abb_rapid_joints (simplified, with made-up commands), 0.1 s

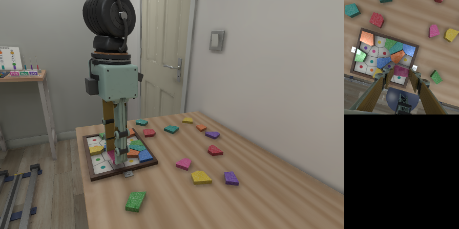R joints -20 38 131 -1 11 12, 565 190 58, 0 0 -100, 16 -99 0, 56. Torso joints 154. Camera 470 -277 356, 47 81 -37, 88 -48 7
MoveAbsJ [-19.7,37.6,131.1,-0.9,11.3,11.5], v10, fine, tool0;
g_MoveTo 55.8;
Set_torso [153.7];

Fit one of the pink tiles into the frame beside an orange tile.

MoveAbsJ [-19.6,37.6,130.9,0.1,11.7,10.3], v40, fine, tool0;
g_MoveTo 52.9;
